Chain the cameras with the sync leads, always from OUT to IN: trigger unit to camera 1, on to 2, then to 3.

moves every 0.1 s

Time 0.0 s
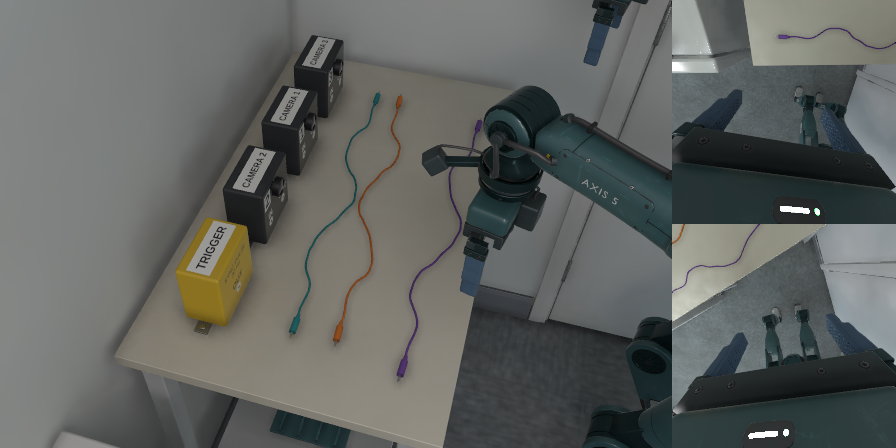C548 R606660490499600499550501586110e671619525 L549675391500600499550500587110e604625340

hold
B504501499
B513504497
B526509495
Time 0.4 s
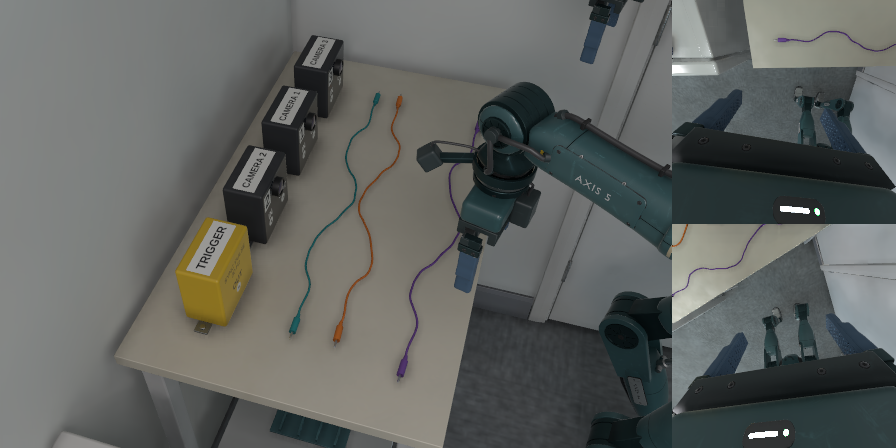C548 R603660491499600500551501586110e669619526 L546675393500600499551501586110e601625341

B538513493
B548515490
B555517489
B558519488
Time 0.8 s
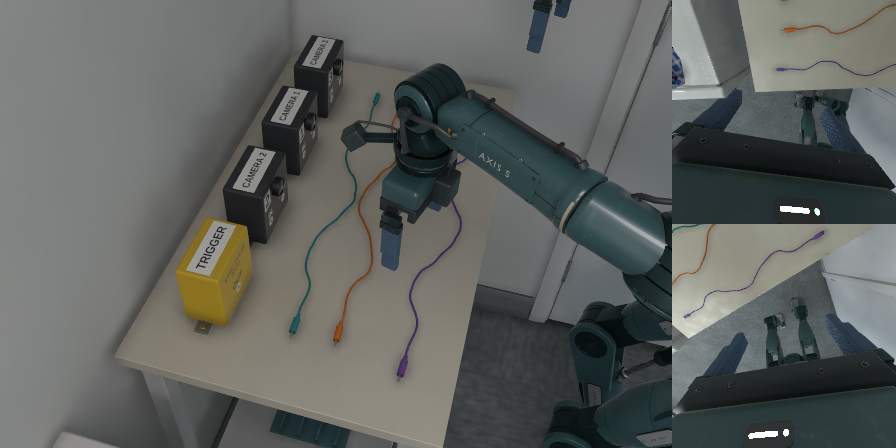C548 R583660499499600499553501585110e652619531 L523675402500600499553500585110e579625348

B559519488
B555518489
B549516490
B542513491
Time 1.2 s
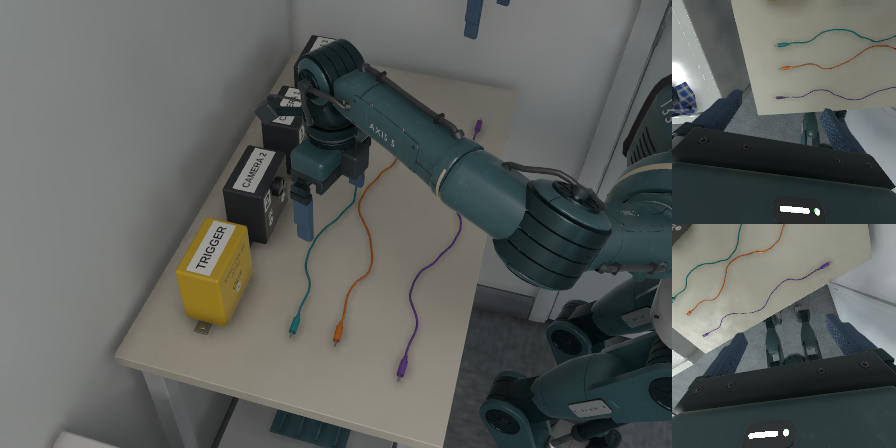C548 R561660508500600499556501583110e631619538 L498676413500600499556500583110e552625358

B532510493
B520506496
hold
hold
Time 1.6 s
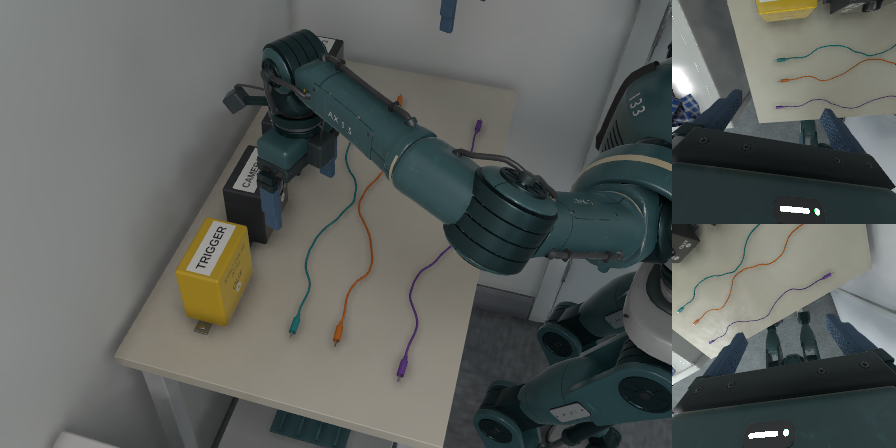C548 R554661512500600499557501582110e623619541 L490676417501600499557500582110e541625362

hold
hold
hold
hold
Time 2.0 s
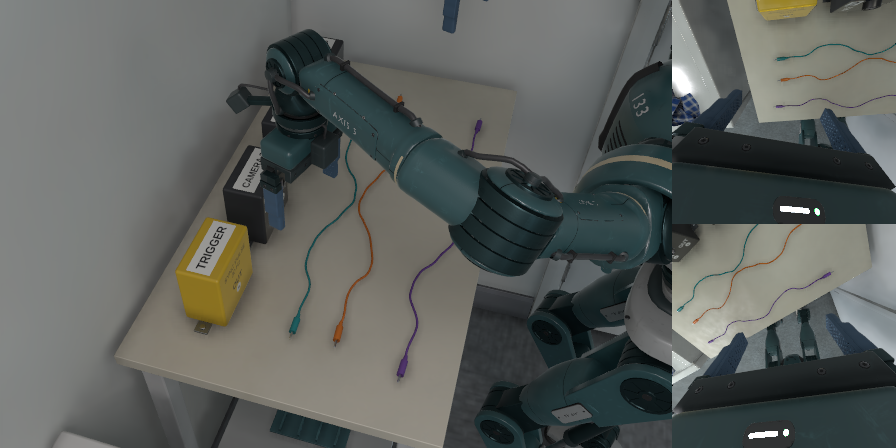C548 R555660511499600499557501582110e623619541 L491675417500600499557500582110e542625362

hold
hold
R500503500e500503500 L500504500e500503500
R500509500e500509500 L500509500e500509500
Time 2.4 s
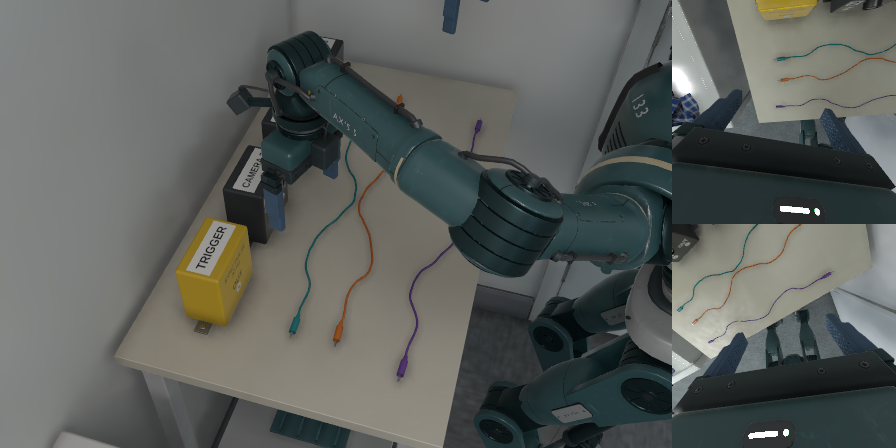C548 R555661511499600499557501582110e623620541 L491677417500600499557500582110e541626362

R500514500e500514500 L500513500e500514500
R500519500e500518500 L500518500e500518500
R500523500e500521501 L500523500e500521500
R500525500e500523501 L500526500e499523499
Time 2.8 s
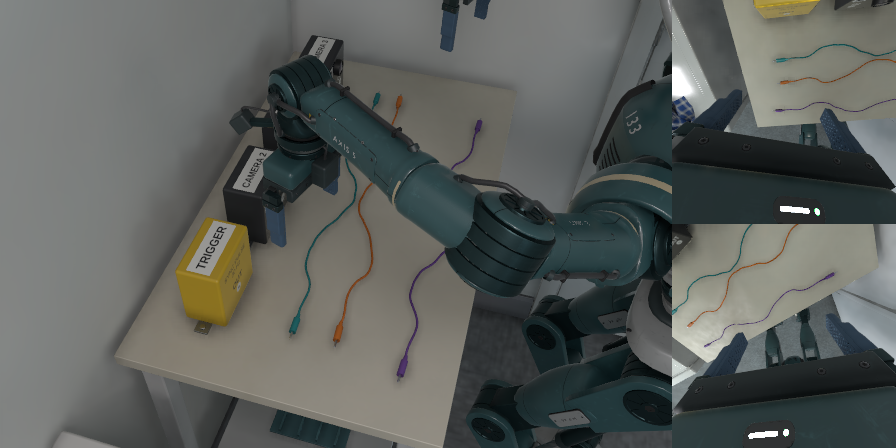C548 R555670511499600499557501582110e623627541 L491685417500600499557500582110e541633362

R500524500e500523501 L500525500e499523499
R500522500e500522500 L500522500e500521500
R500521500e500521500 L500520500e500521500
R500520500e500520500 L500520500e500520500
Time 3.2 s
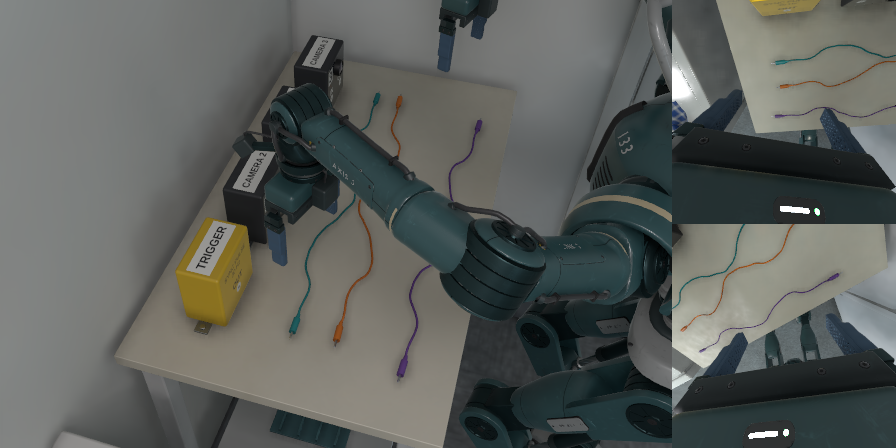C548 R555680511499600499557501582110e623637542 L491695417500600499557500582110e541643362

R500520500e500520500 L500520500e500520500
R500520500e500521500 L500520500e500520500
R500521500e500521500 L500521500e500520500
R500520500e500520500 L500520500e500520500
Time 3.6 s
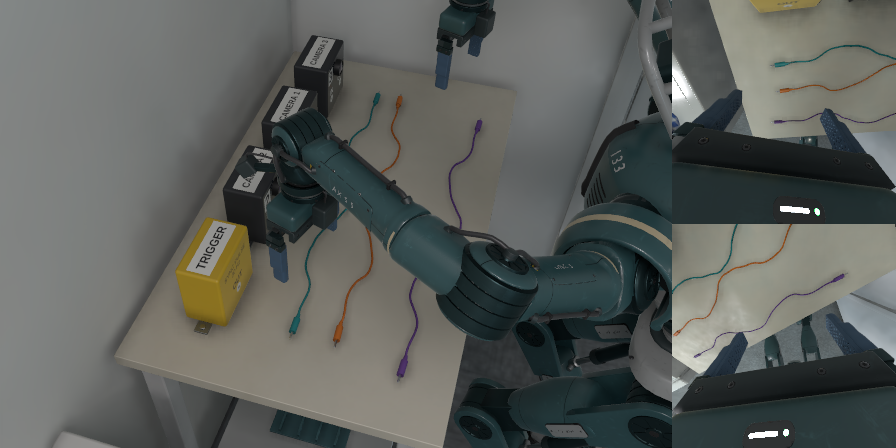C548 R555689511499600499557501582110e623646542 L491704417500600499557500582110e541652362

R500520500e500520500 L500519500e500520500
R500520500e500520500 L500520500e500520500
R500520500e500520500 L500521500e500520500
R500519500e500520500 L500519500e500520500
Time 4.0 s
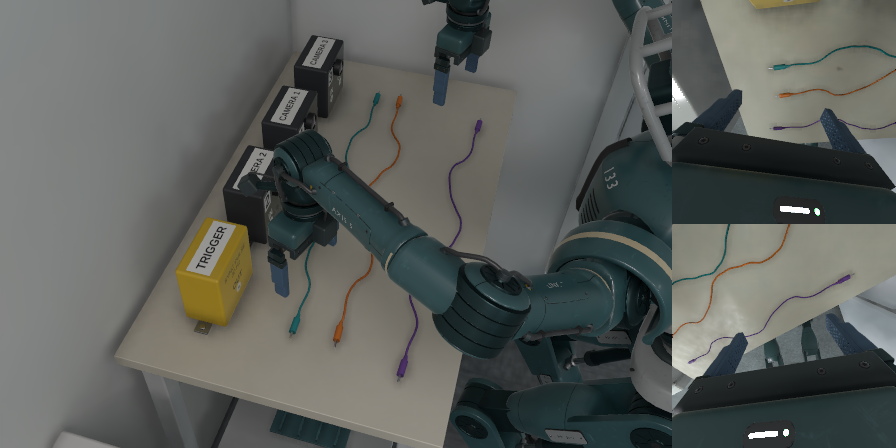C548 R555698511499600499557501582110e623655542 L491713417500600499557500582110e541661362

R500519500e500520500 L500519500e500520500
R500520500e500520500 L500520500e500520500
R500521500e500520500 L500521500e500520500
R500519500e500519499 L500519500e500520500
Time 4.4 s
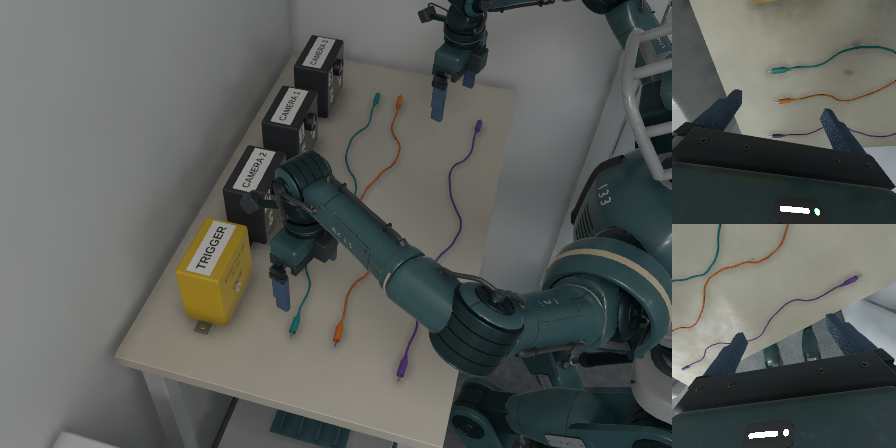C548 R555707511499600499557501582110e623664542 L491722417500600499557500582110e541669362

R500515500e500518498 L500515500e501518501
R500510500e500515498 L500511500e501515501
R500504500
hold
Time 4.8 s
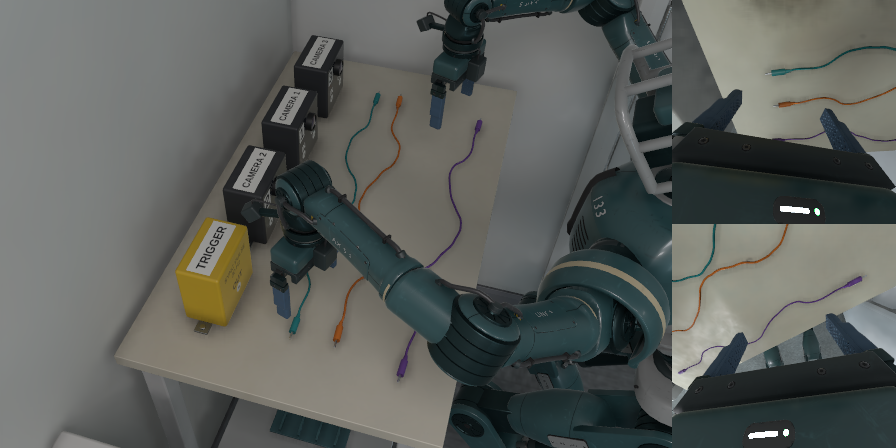C548 R555710511499600499557501582110e623669541 L491725417500600499557500582110e541675362

R500501500
hold
hold
R496502507501503501460 L500502500501496501460
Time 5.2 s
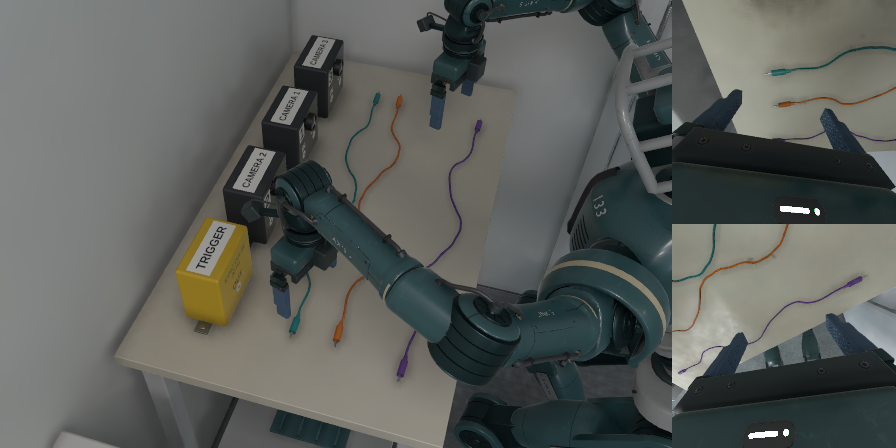C548 R555710512499600500557501582110e623669541 L491725417500600500556500583110e541675362

R491504516502506503460 L499503500502491503460
R484507530504510505460 L498505501502483505460
R478510542506515507460 L497507501503476507460
R474512548508518507460 L497508501503472508460
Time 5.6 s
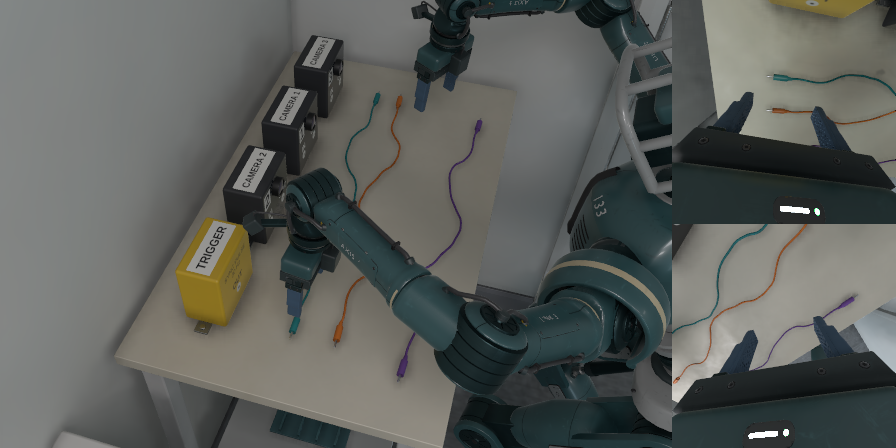C548 R547714526492599507571501570074e623671543 L490728417491600502530501595077e543676359

R473512549509518507461e492505498 L497508500503471509460
R472513551510518507500e489506495 L496509500502471509468
R472512552510518507500e484509493 L496509501501470509500
R472512551511518506500 L497508501499470510500
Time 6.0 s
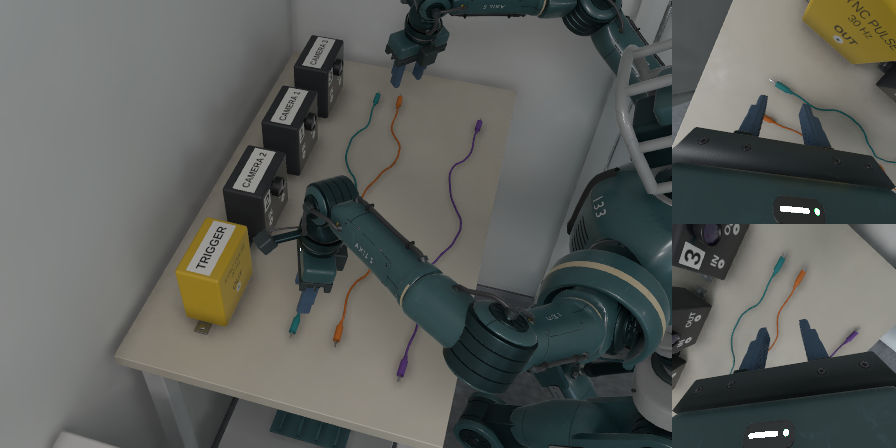C548 R535719548487596524588500548040e618675541 L488732417477597496486500599041e545674359

R473514551511519505500 L497508500498470510500
R475521545511518504500 L497509500497470509500
R480528536511516504500 L496509500496471508500
R487530523509513503500 L497508501496472508500e490496522
